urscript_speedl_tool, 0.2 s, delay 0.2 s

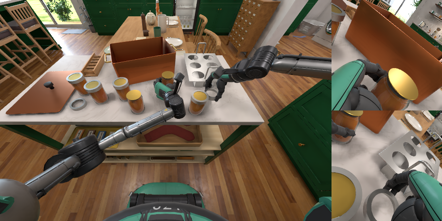R 214 351 373, 0 100 -2, -23 2 97, 62, tips 15 8 125, 24 85 125, 6 84 125, -10 40 60, -21 39 54. L 10 363 464, 33 34 88, 94 0 -34, 55, tips 15 -13 124, 24 -81 125, 6 -83 125, -10 -40 62, -21 -40 55. Base. Head 0 43. Camera 414, 0 79 61, 100 0 0

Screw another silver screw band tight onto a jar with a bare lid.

speedl(in_tool([0.025, 0.182, -0.084, 0.03, 0.00, -1.17]), a=5) # right
rq_move(130) # right
set_thumb([0.000, 0.000, 0.000]) # right
set_index([0.000, 0.000, 0.000]) # right
set_middle([0.000, 0.000, 0.000]) # right
set_ring([0.000, 0.000, 0.000]) # right
set_little([0.000, 0.000, 0.000]) # right
speedl(in_tool([0.000, 0.000, 0.000, 0.00, 0.00, 0.00]), a=5) # left
rq_move(149) # left
set_thumb([0.000, 0.000, 0.000]) # left
set_index([0.000, 0.000, 0.000]) # left
set_middle([0.000, 0.000, 0.000]) # left
set_ring([0.000, -0.005, -0.007]) # left
set_little([-0.004, 0.000, -0.010]) # left
set_base([0.000, 0.000, 0.00])
set_head([0.00, 0.00])
